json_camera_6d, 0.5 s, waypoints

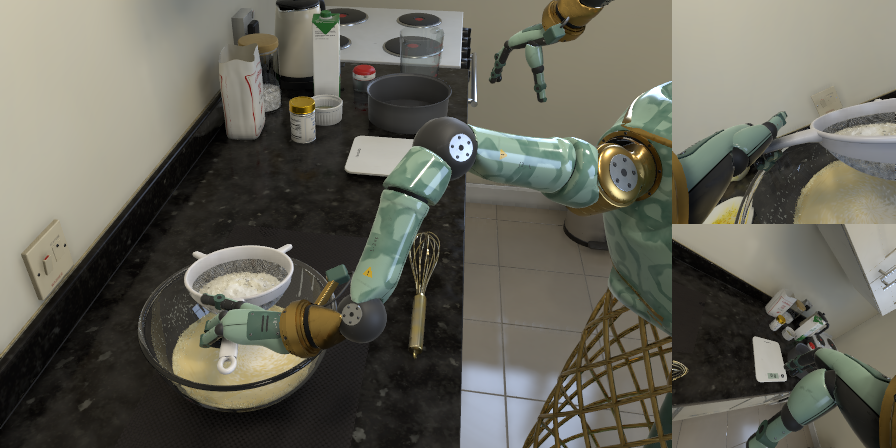R 297 -225 1015, 1 82 58, -57 -47 68, 81, tips 13 -10 103, 18 89 104, 3 90 105. L -139 153 785, -46 48 75, 89 24 39, 0, tips 53 -81 67, 19 -42 62, 4 -43 62. Camera 699, -1 -82 -58
{"right": {"position": [0.297, -0.225, 1.015], "rotation": [-0.822, 0.338, -0.457, -0.569, -0.469, 0.676], "gripper": 0.081, "thumb": [0.013, -0.010, 0.103], "index": [0.018, 0.089, 0.104], "middle": [0.003, 0.090, 0.105]}, "left": {"position": [-0.139, 0.153, 0.785], "rotation": [-0.007, -0.845, 0.535, 0.890, 0.239, 0.390], "gripper": 0.000, "thumb": [0.053, -0.081, 0.067], "index": [0.019, -0.042, 0.062], "middle": [0.004, -0.043, 0.062]}}

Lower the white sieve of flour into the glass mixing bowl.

{"right": {"position": [0.297, -0.225, 1.015], "rotation": [-0.823, 0.338, -0.457, -0.568, -0.469, 0.676], "gripper": 0.081, "thumb": [0.013, -0.010, 0.103], "index": [0.018, 0.089, 0.104], "middle": [0.003, 0.090, 0.105]}, "left": {"position": [-0.139, 0.163, 0.793], "rotation": [-0.008, -0.843, 0.538, 0.889, 0.241, 0.390], "gripper": 0.000, "thumb": [0.053, -0.081, 0.066], "index": [0.019, -0.043, 0.061], "middle": [0.004, -0.043, 0.062]}}
